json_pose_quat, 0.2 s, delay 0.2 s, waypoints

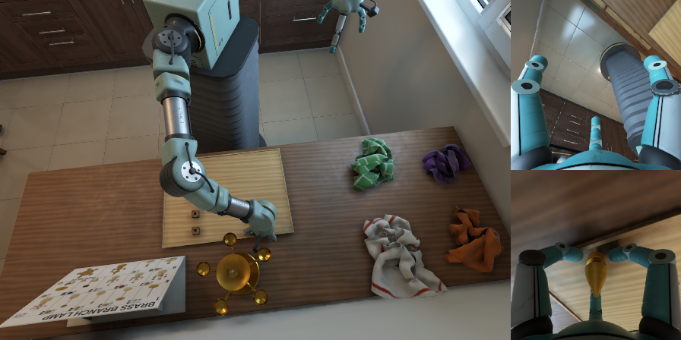R 427 -523 15, 0 0 -100, -91 40 0, 41, tips 0 -29 133, 25 14 132, -25 14 133. L 471 112 426, 0 0 -100, 0 -100 0, 142, tips 0 82 147, 71 -41 147, -71 -41 147. Base. Camera 481 -685 1010, -15 36 -92, 94 34 -2
{"right": {"position": [0.427, -0.523, 0.015], "rotation": [0.001, 0.546, -0.838, 0.000], "gripper": 0.041, "thumb": [0.000, -0.029, 0.133], "index": [0.025, 0.014, 0.132], "middle": [-0.025, 0.014, 0.133]}, "left": {"position": [0.471, 0.112, 0.426], "rotation": [0.001, -1.000, -0.001, 0.001], "gripper": 0.142, "thumb": [0.000, 0.082, 0.147], "index": [0.071, -0.041, 0.147], "middle": [-0.071, -0.041, 0.147]}, "base": [0.000, 0.000, 0.000]}

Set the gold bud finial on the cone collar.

{"right": {"position": [0.427, -0.523, 0.013], "rotation": [0.003, 0.542, -0.840, -0.002], "thumb": [0.000, -0.028, 0.132], "middle": [-0.023, 0.014, 0.132]}, "left": {"position": [0.471, 0.113, 0.426], "rotation": [0.000, -1.000, -0.001, 0.000]}}
